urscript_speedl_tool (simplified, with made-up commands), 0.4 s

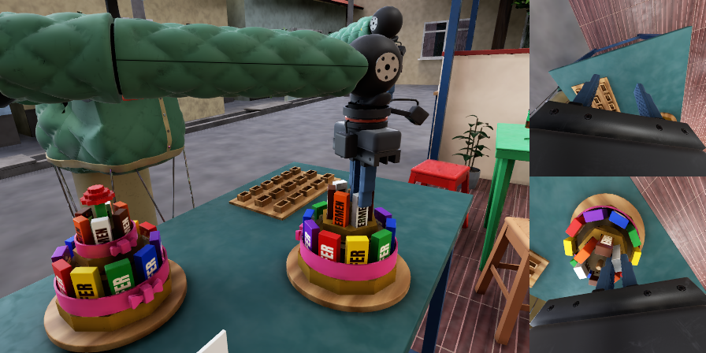R 153 225 501, 0 100 0, 35 0 -94, 13. L 353 125 1026, 0 100 0, 38 0 -93, 62. Base. Camera 391, -1 34 94, 100 4 0

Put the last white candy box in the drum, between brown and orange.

right: speedl(in_tool([0.001, 0.001, 0.003, 0.00, 0.00, 0.00]), a=5)
right: rq_move(190)
left: speedl(in_tool([0.000, 0.000, 0.000, 0.00, 0.00, 0.00]), a=5)
left: rq_move(111)
set_base([0.000, 0.000, 0.000])
